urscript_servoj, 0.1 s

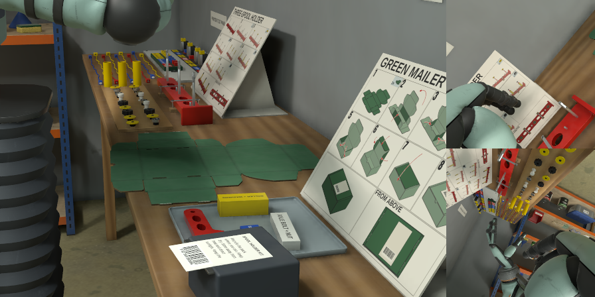R joints 71 34 -68 109 -45 4 -39, 398 159 382, 25 78 58, -29 63 -72, 61, tips 13 -11 103, 13 89 104, 5 37 62. L joints -11 99 19 124 98 -70 58, 393 395 289, 0 0 -100, -100 0 0, 81, tips 13 10 103, 18 -89 104, 3 -89 105. Torso joints 351. Base. Camera 283 -1376 446, 16 94 -29, 99 -17 0
servoj([1.2364, 0.6011, -1.1891, 1.8989, -0.7785, 0.0668, -0.6736]) # right
rq_move(63) # right
set_thumb([0.013, -0.011, 0.103]) # right
set_index([0.013, 0.089, 0.104]) # right
set_middle([0.005, 0.037, 0.062]) # right
servoj([-0.1991, 1.7220, 0.3349, 2.1585, 1.7105, -1.2254, 1.0144]) # left
rq_move(0) # left
set_thumb([0.013, 0.010, 0.103]) # left
set_index([0.018, -0.089, 0.104]) # left
set_middle([0.003, -0.089, 0.105]) # left
set_torso([0.351])
set_base([0.000, 0.000, 0.0000])

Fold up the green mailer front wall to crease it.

servoj([0.9612, 0.5182, -1.0242, 1.9894, -0.4455, -0.3320, -0.3874]) # right
rq_move(62) # right
set_thumb([0.013, -0.010, 0.103]) # right
set_middle([0.006, 0.036, 0.063]) # right
servoj([-0.1995, 1.7217, 0.3368, 2.1579, 1.7118, -1.2269, 1.0141]) # left
